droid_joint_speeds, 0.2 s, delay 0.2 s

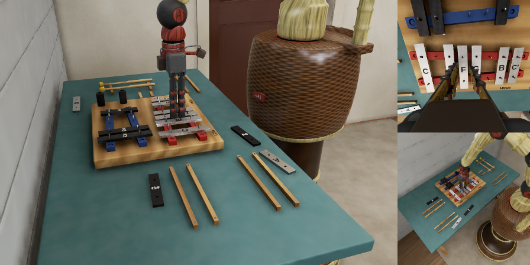R joints 0 18 42 95 0 25 15, 529 0 75, 0 0 -100, -26 -97 0, 29. Torso joints 270. Base. Camera 968 864 488, -46 -76 -46, -85 52 -1

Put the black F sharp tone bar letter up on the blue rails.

[-0.02, -0.17, -0.06, 0.11, 0.03, 0.14, 0.17, 0.72, 0.000, 0.000, 0.000, 0.00]
